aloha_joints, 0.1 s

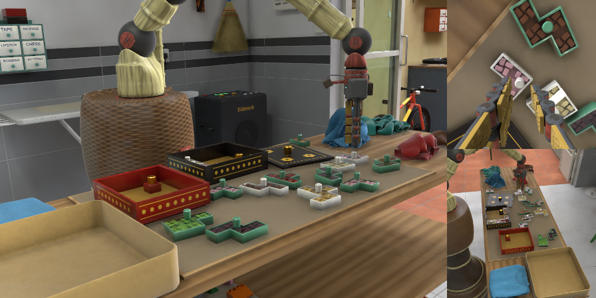R joints -7 44 24 62 0 49 -16, 750 87 91, -1 0 -100, 39 -92 0, 27. Torso joints 273. Base. Camera 1042 -1245 398, -47 85 -24, 88 47 -4
[-0.119, 0.765, 0.423, 1.089, 0.001, 0.863, -0.281, 0.20, 0.273, 0.000, 0.000, 0.000]

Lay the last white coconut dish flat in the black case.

[-0.122, 0.781, 0.423, 1.080, 0.000, 0.858, -0.295, 0.20, 0.273, 0.000, 0.000, 0.000]
